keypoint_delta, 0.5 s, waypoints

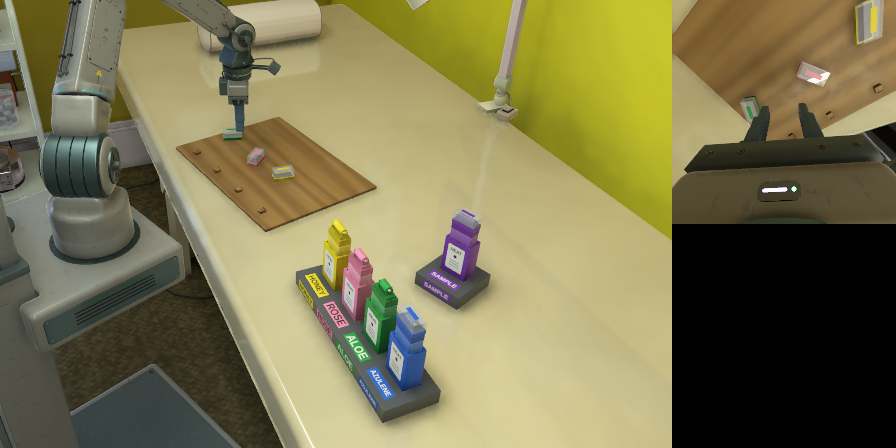R -201 795 1503, 0 100 0, 10 0 -100, 41. Base. Camera 886, 3 59 81, 100 -4 0

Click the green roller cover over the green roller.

R469530566496500499506501501 B500500500
